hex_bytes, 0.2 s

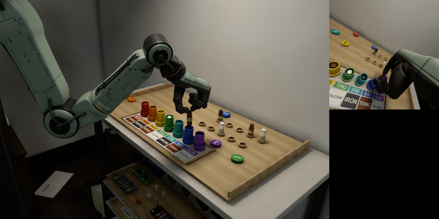R 86 397 822, 2 100 3, 88 -4 47, 1, tips 22 40 129, 24 67 131, 8 54 76, -14 51 68. Base. Camera 528, 0 43 91, 100 0 0

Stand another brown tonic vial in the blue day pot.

8007F18AC800800800FFF800800800800800800800800800800800800800800800
